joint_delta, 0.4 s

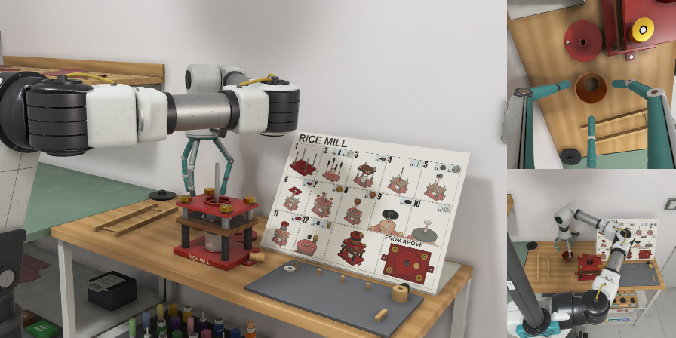R joints 93 35 -85 89 -90 95 98, 557 -92 96, 0 0 -100, -71 70 0, 94, tips 0 -53 199, 46 26 200, -46 27 199. Torso joints 327. Base. Camera -531 -906 471, 83 50 -22, 52 -85 2

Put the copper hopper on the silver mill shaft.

R477502490502482477498501t500500500i500500500m500500500 B500500500
